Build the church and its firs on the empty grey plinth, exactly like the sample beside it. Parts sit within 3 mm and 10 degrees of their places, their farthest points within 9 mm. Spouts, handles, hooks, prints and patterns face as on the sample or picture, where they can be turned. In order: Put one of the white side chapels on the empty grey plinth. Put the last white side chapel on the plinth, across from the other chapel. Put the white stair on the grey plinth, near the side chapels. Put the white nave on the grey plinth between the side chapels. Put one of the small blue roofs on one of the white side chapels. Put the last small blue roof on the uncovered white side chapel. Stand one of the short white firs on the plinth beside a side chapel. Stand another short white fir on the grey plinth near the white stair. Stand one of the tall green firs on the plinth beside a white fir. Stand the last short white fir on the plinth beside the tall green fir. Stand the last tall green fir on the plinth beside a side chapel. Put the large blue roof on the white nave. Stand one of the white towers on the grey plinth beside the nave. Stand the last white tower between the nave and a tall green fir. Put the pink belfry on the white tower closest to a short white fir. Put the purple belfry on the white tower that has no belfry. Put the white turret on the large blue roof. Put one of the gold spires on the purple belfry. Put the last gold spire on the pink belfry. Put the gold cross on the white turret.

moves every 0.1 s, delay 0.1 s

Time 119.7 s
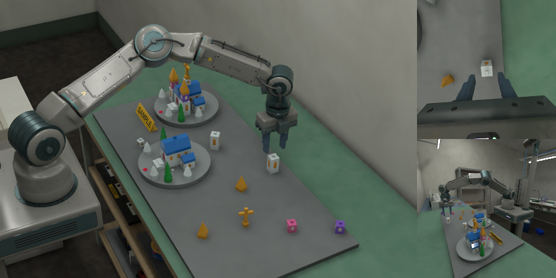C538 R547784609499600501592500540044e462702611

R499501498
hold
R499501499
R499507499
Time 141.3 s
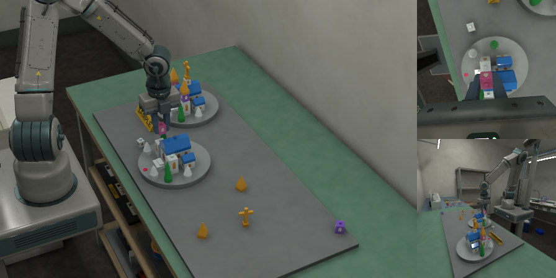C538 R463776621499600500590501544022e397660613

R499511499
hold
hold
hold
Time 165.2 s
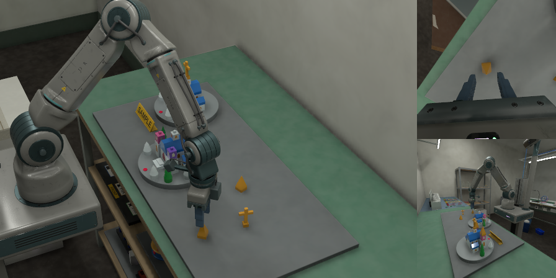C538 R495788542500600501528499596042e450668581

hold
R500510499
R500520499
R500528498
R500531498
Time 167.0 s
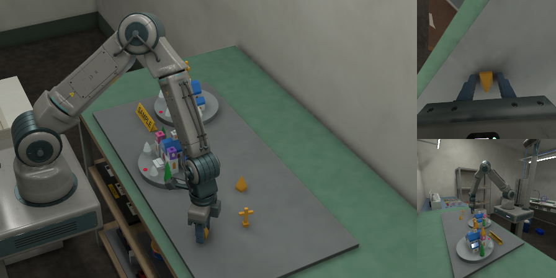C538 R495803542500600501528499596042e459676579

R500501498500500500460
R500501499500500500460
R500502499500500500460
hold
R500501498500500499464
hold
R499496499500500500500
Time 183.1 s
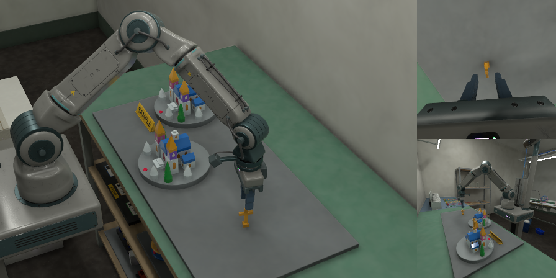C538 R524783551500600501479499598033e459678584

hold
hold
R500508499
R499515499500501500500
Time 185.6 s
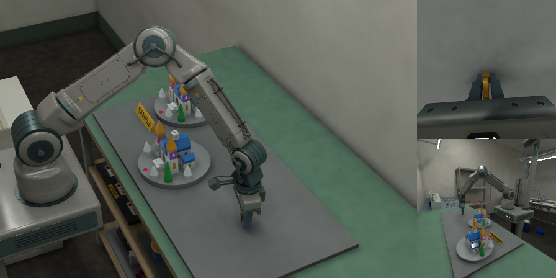C538 R524801551501600501480500598014e467688584

R491468511501509500500
R485467517500514500500
R480472524500517500500
R477477528500518501500e468483533
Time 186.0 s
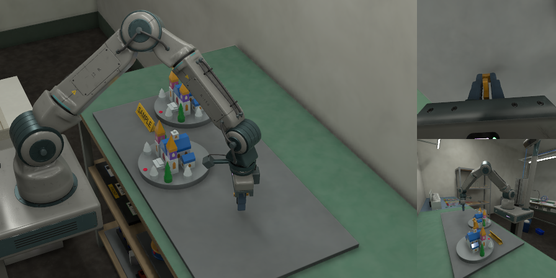C538 R519788557501600501496499600014e459680588

R476480529500518501500e468486533
R476483530500518500500e467487530
R475485530500518500500e466488528
R475486530501518501500e466490527
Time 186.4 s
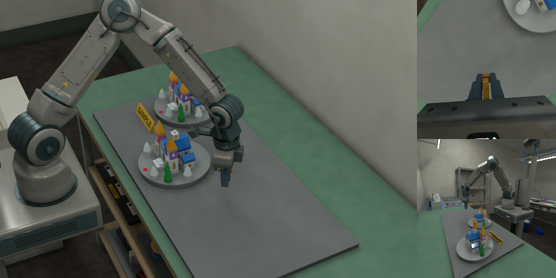C538 R509780571501600501523499597014e446672598

R475487531501518501500
R476487531500518500500
R475486530500518500500
R475486530500518500500
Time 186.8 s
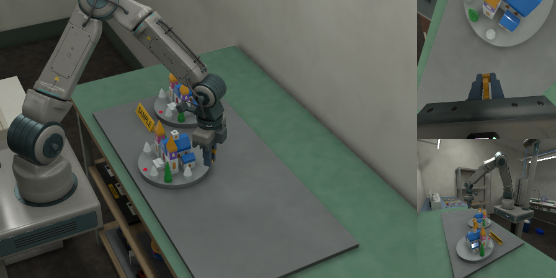C538 R498774585501600501548499588014e432667606

R475486530500518500500
R476486531500518501500e463500521
R475486531501518501500e463502521
R475488531501518500500
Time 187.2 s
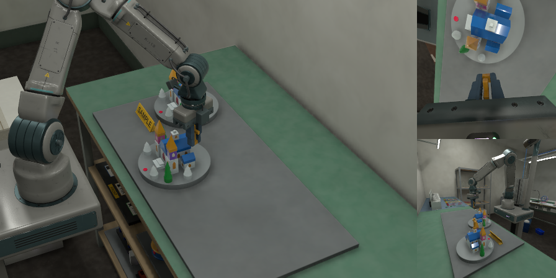C538 R488767598500600501570500571014e416663611

R475489531500518500500
R477494529500517500500
R480502526500514500500
R485509517500510500500
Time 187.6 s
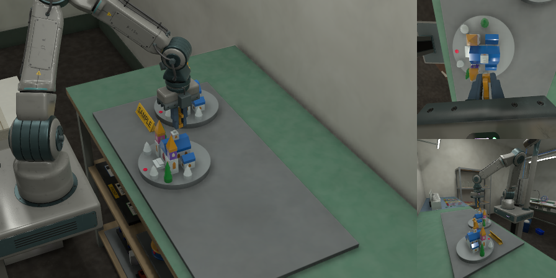C538 R477763612500600501586500551014e401663616

R492513508500506500500
R497512502501503500500
hold
hold
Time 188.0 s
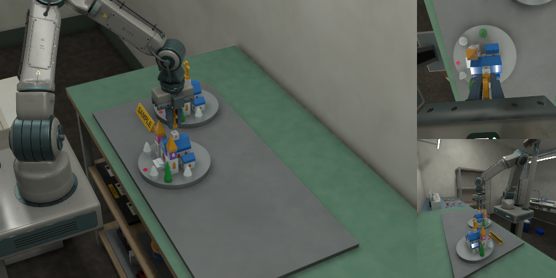C538 R474768616500600501590500544014e398665620

hold
R500504498
R500507498501501500500
R500508498
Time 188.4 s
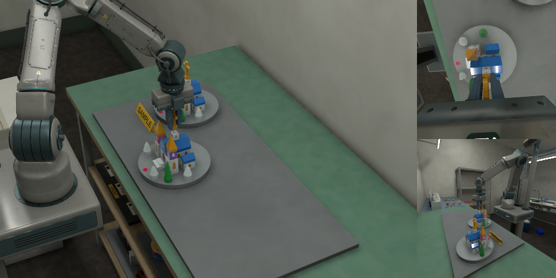C538 R474769616500600501590500544014e398665620

R500507498
R499508499
R499508499e501512514
R500508498e501512513
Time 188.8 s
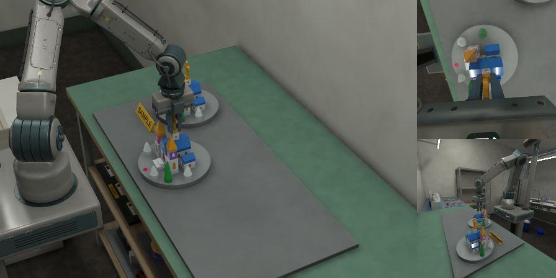C538 R474772616500600502590500543014e400666620

R500507499
R500507499
hold
hold
R499504499
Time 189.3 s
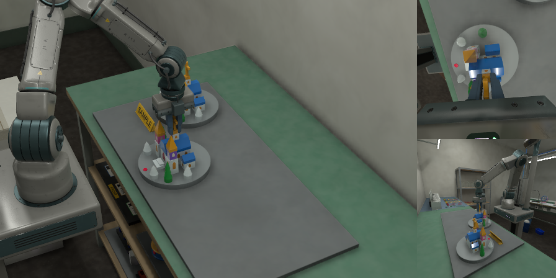C538 R474773616500600502590500543014e400667622

R499502499500500500510
R499501499500500500508
hold
R500500498
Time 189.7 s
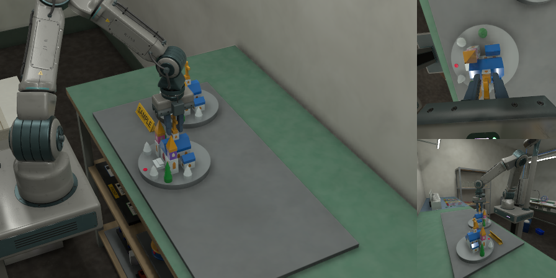C538 R474773616500600501590500543023e400667622

hold
hold
hold
R500492498
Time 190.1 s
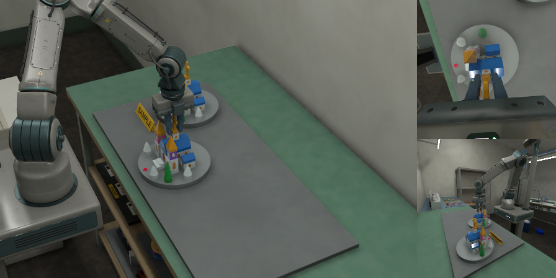C538 R474773616500600501590500543022e400667622

R500481498
R499469498
R498460498500500500540
R496456497500500500540
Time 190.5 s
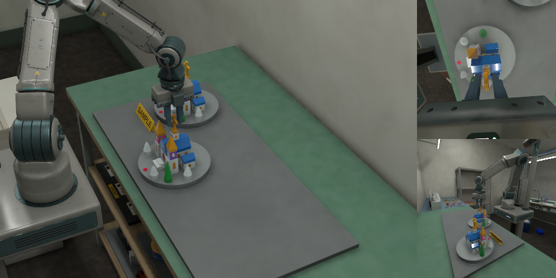C538 R474763616500600502590500543025e397664618

R492459493500500500540e480494492
R483466487500500500540e475494491
R473474482500499500529e470493488
R467483478
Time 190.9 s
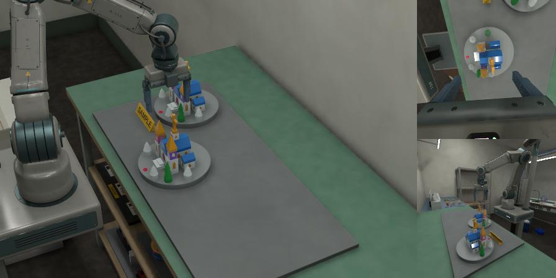C538 R469747612500600502590500543109e388658610

R468491478
R475497483
R484500488
R492501492
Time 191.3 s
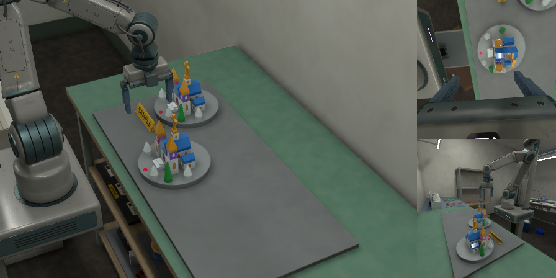C538 R457743605500600502590500544109e374656604

hold
R499500498
hold
hold
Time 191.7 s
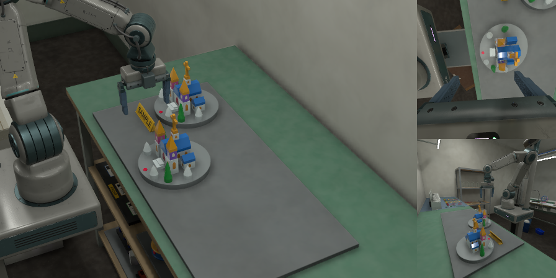C538 R456743604499600501590500544109e372656604

hold
hold
hold
hold
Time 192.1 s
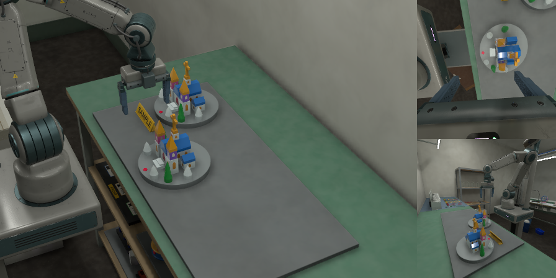C538 R456743604499600501590500544109e372656604

hold
hold
hold
hold
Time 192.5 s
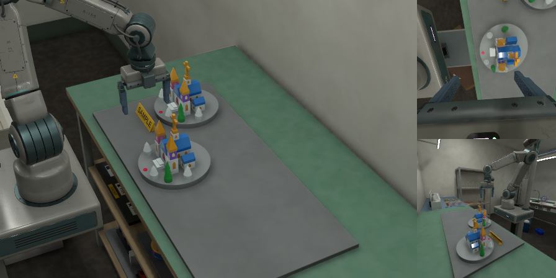C538 R456743604499600501590500544109e372656604

done
